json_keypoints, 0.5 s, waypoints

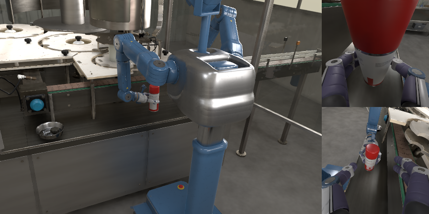R 473 -77 281, -1 86 -51, 96 14 23, 85, tips 0 -52 146, 12 51 147, -12 51 147. L 458 43 120, 16 -93 -34, -99 -17 0, 56, tips 0 36 144, 12 -36 146, -12 -38 146. Camera -998 793 905, 78 -43 -46, -45 -89 7
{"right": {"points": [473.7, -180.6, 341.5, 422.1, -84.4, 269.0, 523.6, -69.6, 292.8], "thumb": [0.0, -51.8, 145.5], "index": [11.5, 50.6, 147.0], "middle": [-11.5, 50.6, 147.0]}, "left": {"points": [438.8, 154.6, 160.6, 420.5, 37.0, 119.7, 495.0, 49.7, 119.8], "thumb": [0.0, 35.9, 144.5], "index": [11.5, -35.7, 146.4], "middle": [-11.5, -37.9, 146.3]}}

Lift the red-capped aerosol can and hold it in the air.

{"right": {"points": [458.2, -162.3, 275.2, 405.7, -48.2, 237.9, 511.1, -48.2, 238.4], "thumb": [0.0, -51.7, 146.0], "index": [11.5, 50.9, 147.0], "middle": [-11.5, 50.9, 147.0]}, "left": {"points": [439.3, 154.9, 160.9, 428.3, 38.6, 120.0, 488.1, 48.7, 120.1], "thumb": [0.0, -8.4, 124.8], "index": [11.5, 2.2, 133.5], "middle": [-11.5, 2.2, 133.3]}}
